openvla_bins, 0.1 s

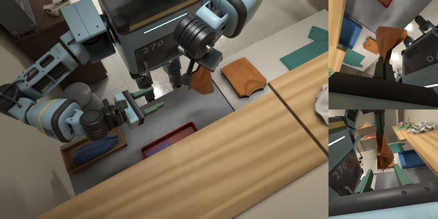R -30 -39 671, 82 -40 40, 54 77 -34, 55. L 126 -146 641, 29 6 96, -78 -56 27, 3. Base. Camera 1045, -6 -37 -93

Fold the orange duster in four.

129 128 128 128 129 131 128 128 128 128 127 124 118 8 128 128 128
